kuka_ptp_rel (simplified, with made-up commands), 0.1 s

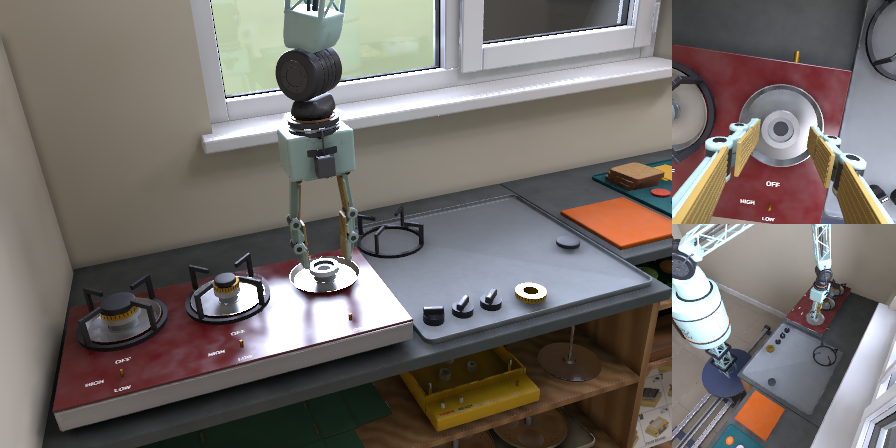R joints 50 58 110 0 12 41, 498 -551 883, 0 0 -100, -100 0 0, 70. Torso joints 333. Base. Camera 749 416 1409, -25 -87 -43, -95 31 -7

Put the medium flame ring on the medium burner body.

PTP_REL {A1 0.76, A2 -0.89, A3 2.32, A4 0.01, A5 -1.31, A6 -0.53}
